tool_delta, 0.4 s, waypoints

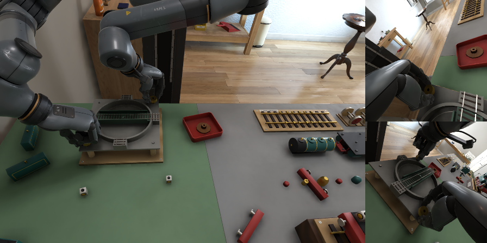R -214 431 336, 0 100 -1, 93 0 36, 10, tips 17 28 124, 25 65 125, 6 44 75, -13 40 66. L -63 431 529, -1 100 0, -59 0 -81, 10, tips 17 -28 123, 25 -64 125, 6 -45 63, -14 -42 57. Base. Camera 510, 6 71 70, 100 -9 0

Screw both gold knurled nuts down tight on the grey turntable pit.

R500499500500500544490t502517495i499485495m500500495r500500495 L500500500500500456505t500504500i500496500m500500500r500500500 B500500500
